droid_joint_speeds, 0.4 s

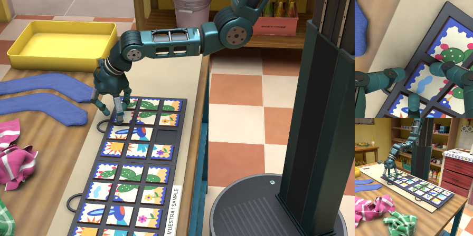R joints 11 19 73 -12 -52 -161, 548 -109 39, 2 -1 -100, -90 43 -2, 45, tips 0 -23 150, 30 17 153, -30 17 153. Torso joints 811. Base. Camera 680 946 879, -23 -74 -64, -95 32 -3

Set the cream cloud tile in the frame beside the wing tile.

[0.00, 0.00, -0.02, 0.00, 0.02, 0.00, 0.61, 0.000, -0.039, 0.006, 0.040, 0.022, 0.010, -0.040, 0.022, 0.010, 0.000, 0.000, 0.000, 0.000]
